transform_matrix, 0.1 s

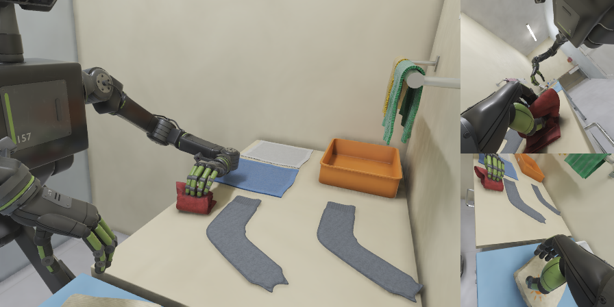R 424 -212 945, 1 0 -100, 70 71 1, 48, tips 15 15 124, 21 78 126, 4 78 125, -13 79 121, -27 81 109. L 385 221 860, 0 -78 -62, 2 62 -78, 22, tips 16 -27 125, 21 -64 125, 4 -65 125, -13 -59 122, -27 -61 109. Base. Camera 800 -518 1293, -36 87 -34, 91 40 5
right matrix: -0.711 0.703 0.010 0.424 0.703 0.711 0.004 -0.212 -0.005 0.010 -1.000 0.945; gripper: 0.048; thumb: 0.015 0.015 0.124; index: 0.021 0.078 0.126; middle: 0.004 0.078 0.125; ring: -0.013 0.079 0.121; little: -0.027 0.081 0.109
left matrix: -1.000 0.017 0.001 0.385 0.009 0.621 -0.784 0.221 -0.014 -0.784 -0.621 0.860; gripper: 0.022; thumb: 0.016 -0.027 0.125; index: 0.021 -0.064 0.125; middle: 0.004 -0.065 0.125; ring: -0.013 -0.059 0.122; little: -0.027 -0.061 0.109
base: 0.000 0.000 0.000

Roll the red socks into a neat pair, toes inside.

right matrix: -0.711 0.703 0.010 0.424 0.703 0.711 0.005 -0.212 -0.003 0.011 -1.000 0.944; index: 0.021 0.078 0.125; middle: 0.004 0.079 0.125; little: -0.028 0.081 0.109
left matrix: -1.000 0.016 0.002 0.385 0.009 0.621 -0.784 0.222 -0.014 -0.784 -0.621 0.858; gripper: 0.021; thumb: 0.015 -0.028 0.124; middle: 0.004 -0.064 0.125
